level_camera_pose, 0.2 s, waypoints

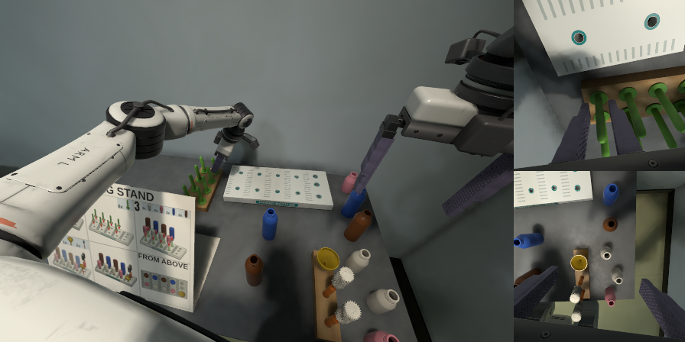R 251 248 196, 0 100 0, 94 0 -35, 128. L -165 500 542, -45 89 7, -16 0 -99, 29. Base. Head 20 44. Camera 560, 0 70 72, 100 0 0
R563562299500600500594500465128 L459625385455589507484500401029 B500500500 E500500

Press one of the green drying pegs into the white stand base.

L457629386455589507484500401029
